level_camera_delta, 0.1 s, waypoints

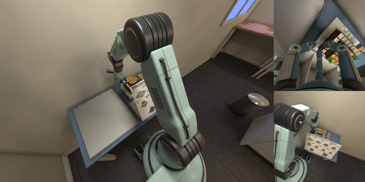R -125 566 495, 1 100 0, 70 -1 72, 21, tips 0 -19 146, 16 10 147, -16 9 147. Base. Camera 700, 0 80 60, 100 0 0

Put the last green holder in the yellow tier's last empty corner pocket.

R484579495500495501499t500500500i500500500m500500500 B500500500
